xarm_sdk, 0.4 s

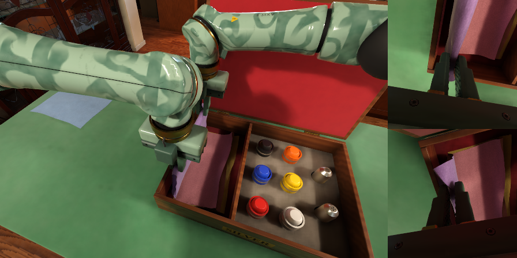R 566 -69 135, 1 -1 -100, -42 -91 0, 9. L 397 8 137, 1 1 -100, -42 -91 -1, 10. Base. Head -6 49. Camera 188 -8 488, 66 -6 -75, -10 -100 0
right.set_servo_cartesian([565.9, -69.1, 134.8, 179.9, -0.9, -24.9])
right.set_gripper_position(69)
left.set_servo_cartesian([396.7, 8.0, 137.0, -179.2, -0.6, -24.9])
left.set_gripper_position(75)
base.move(0.0, 0.0, 0.0)
head.move(-5.6, 48.7)

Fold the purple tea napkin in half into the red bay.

right.set_servo_cartesian([552.2, -96.8, 116.0, 180.4, -0.8, -25.0])
right.set_gripper_position(42)
left.set_servo_cartesian([383.9, -20.8, 117.7, -179.3, -0.6, -24.9])
left.set_gripper_position(48)
base.move(0.0, -0.1, 0.0)
